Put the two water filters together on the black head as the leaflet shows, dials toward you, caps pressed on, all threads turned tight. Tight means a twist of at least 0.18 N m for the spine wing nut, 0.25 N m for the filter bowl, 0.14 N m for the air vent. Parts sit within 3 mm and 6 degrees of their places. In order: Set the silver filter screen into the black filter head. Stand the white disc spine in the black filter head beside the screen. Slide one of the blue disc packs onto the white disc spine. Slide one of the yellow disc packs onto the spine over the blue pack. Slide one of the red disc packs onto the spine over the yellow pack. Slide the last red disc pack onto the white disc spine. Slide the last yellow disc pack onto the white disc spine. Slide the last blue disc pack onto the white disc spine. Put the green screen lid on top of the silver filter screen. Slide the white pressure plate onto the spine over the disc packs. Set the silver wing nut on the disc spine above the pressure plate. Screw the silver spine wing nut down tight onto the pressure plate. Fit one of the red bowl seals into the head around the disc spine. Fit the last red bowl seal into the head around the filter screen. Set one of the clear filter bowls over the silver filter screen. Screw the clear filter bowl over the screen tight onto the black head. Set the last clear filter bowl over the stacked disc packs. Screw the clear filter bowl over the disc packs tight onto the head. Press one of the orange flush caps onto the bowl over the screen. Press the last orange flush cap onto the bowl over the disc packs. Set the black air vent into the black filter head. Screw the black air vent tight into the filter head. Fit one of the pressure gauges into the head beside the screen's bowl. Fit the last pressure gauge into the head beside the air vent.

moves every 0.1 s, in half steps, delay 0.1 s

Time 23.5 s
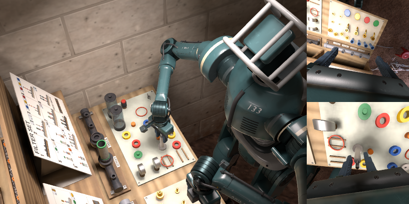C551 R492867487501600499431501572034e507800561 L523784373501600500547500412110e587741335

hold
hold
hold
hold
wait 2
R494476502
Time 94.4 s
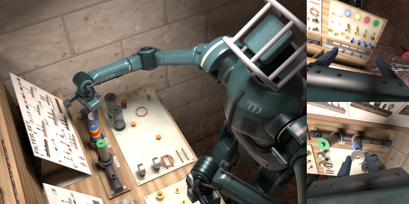C551 R419828491501600499430502571039e481786534 L523784372500600500547500412110e587740335

R496510498498500501500
hold
R501500502
R501504502
R498516501
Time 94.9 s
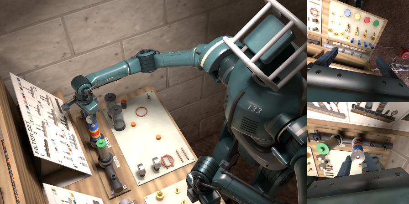C551 R418831490500600498430501571039e481787532 L523784373500600500547500412110e587741335

R500530500
R500538500
R500538500
R500534500
R500526500
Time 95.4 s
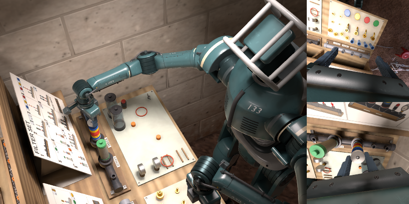C551 R418838490500600498430502571039e482789532 L523784373500600500547500412110e587741335

R500514500
hold
hold
R501502502500500500513
hold
